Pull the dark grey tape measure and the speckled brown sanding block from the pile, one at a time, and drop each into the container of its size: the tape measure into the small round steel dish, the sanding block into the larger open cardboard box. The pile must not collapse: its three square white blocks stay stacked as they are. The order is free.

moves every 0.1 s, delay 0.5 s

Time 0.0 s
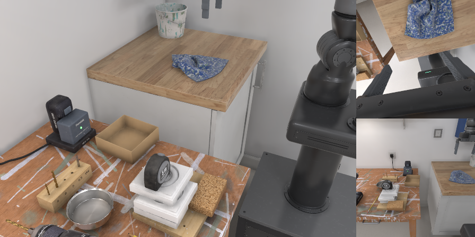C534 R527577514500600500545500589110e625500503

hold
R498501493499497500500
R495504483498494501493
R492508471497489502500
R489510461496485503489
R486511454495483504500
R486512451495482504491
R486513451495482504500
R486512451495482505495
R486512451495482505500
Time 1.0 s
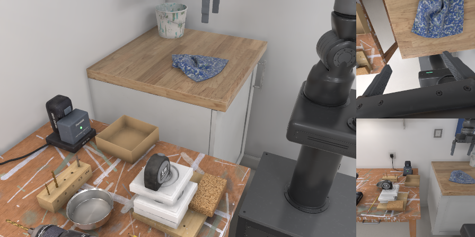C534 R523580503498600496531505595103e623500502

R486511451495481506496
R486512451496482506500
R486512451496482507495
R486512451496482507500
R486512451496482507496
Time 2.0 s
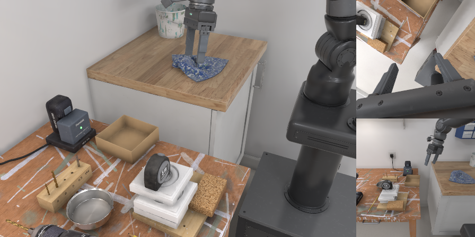C534 R508593451488596476464518591076e605504497

R486513450497483509500
R485516449497484509500
R485518450497484510496
R486519450498485510500
R486519452498487509500
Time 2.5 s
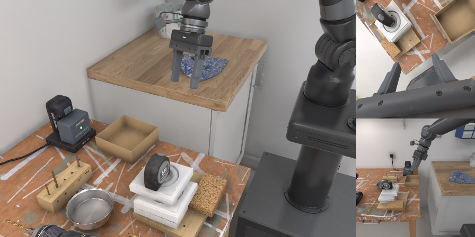C534 R500600426483593467434515574067e591509492

R488517459498489508500
R491513470499492506500
R494507483499495504500
R497503492
hold
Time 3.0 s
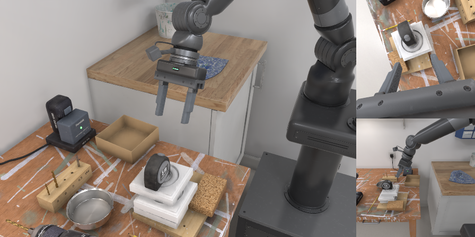C534 R492609399479588458415505552063e576519483

hold
hold
hold
R499507497
R497515492
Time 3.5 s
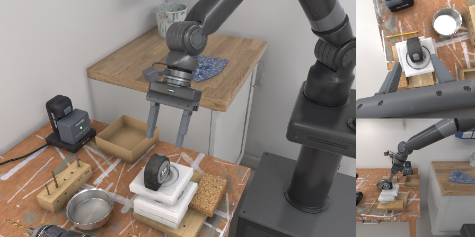C534 R489613390478587455411500545063e571524480

R495522489
R495523488
R495523488
R495520489
R495517490
R496514492
R498508496
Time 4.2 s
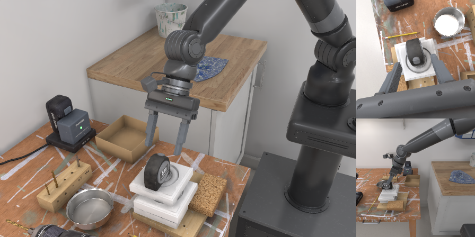C534 R487620387478587455411500545063e567528476

R500503499
hold
R500500500500500500460
R500499500500500500460
R500500500500500500460
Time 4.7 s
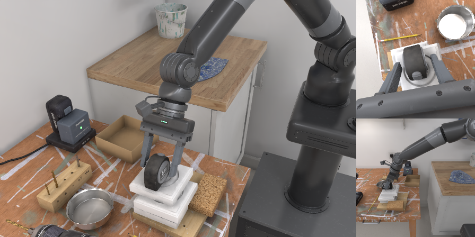C534 R485629382478587455411500545063e563534472

hold
hold
R500499500500500500460
R500499500500500500460
R500499500500500500463
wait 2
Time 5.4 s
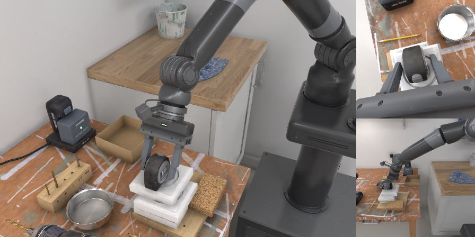C534 R485630382478587455411500545051e562534472

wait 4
R500489500
R499477500
R495466499
R487465498500501501500
R471475495499502501500
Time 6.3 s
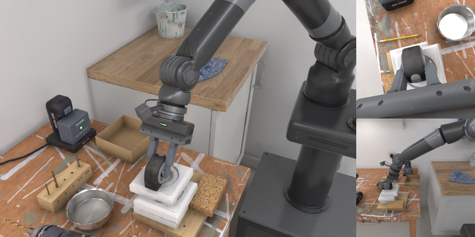C534 R485630382478587455411500545032e562534472

R457489493499502501500
R449498492499503501500
R448498490498503502500
R448501491498503502500
R450506492499502502500
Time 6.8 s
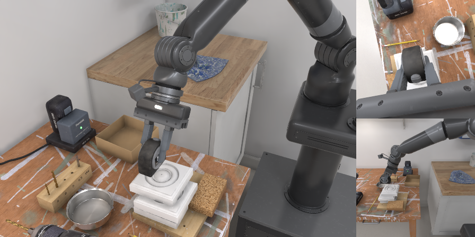C534 R479616381476586455411499546032e563533471

R461518493499502501500
R473531495500502500500
R485538497500502500500
R494540498501501499500
R499533501501501499500
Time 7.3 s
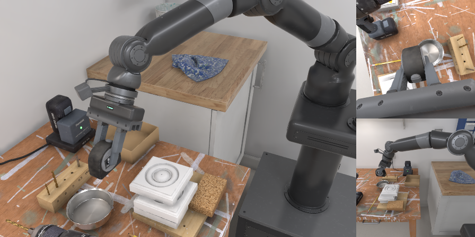C534 R452617377473585455413499550032e549557462

R500525500501501499500
R500512501
hold
hold
hold
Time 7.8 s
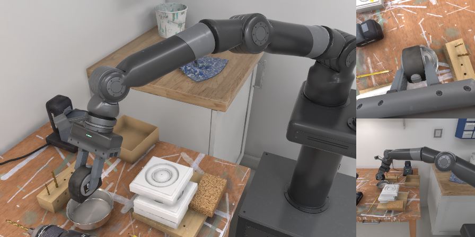C534 R445636375473586457414500552032e544575456

R499507500
R498516499
R498521499
R499519499
R500518500
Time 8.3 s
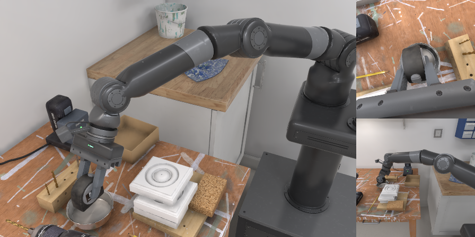C534 R445639376473586457415500552032e544577456

R500515500500500500518
hold
R500502500
hold
hold
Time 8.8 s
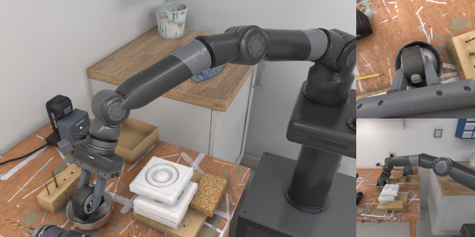C534 R444649375473586457415500552032e542582455

hold
hold
hold
hold
hold
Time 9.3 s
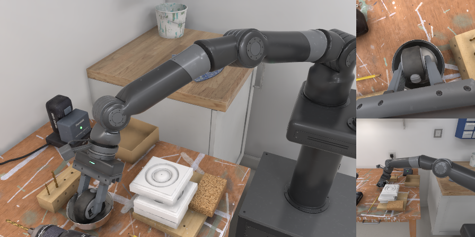C534 R444651375473586457415500552049e542583455

R502488503
R504475507
R506459511
R511454513500500499504
R523456513503499498500
R536467514506499497508
R547481512509498496500
R554493512511498495513
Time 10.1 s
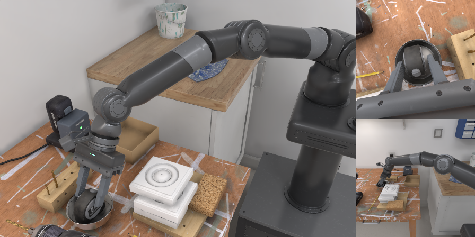C534 R445642378473586457415500552050e543574458

R558501509512497494500
R558502510511497494505e529467495
R558503510511497493500e529471495
R558502510512498493505e527475496
R558504511512498494500e525478497
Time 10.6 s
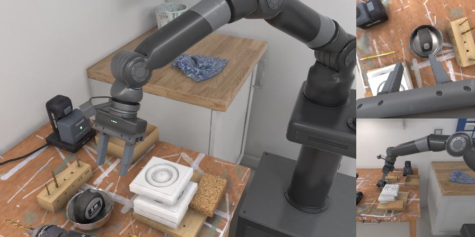C534 R465627384479592467414499550063e554548464

R557506512511497494504e524480497
R555509513510497494500
R552510513510498494500
R542508510508498495500
R530506508506499496500
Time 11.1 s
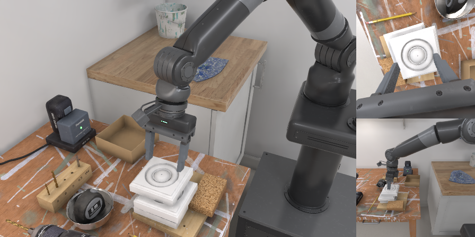C534 R495628389490598485411498546073e569532462

R516503504503499498500
R506501501501500499503
hold
hold
hold
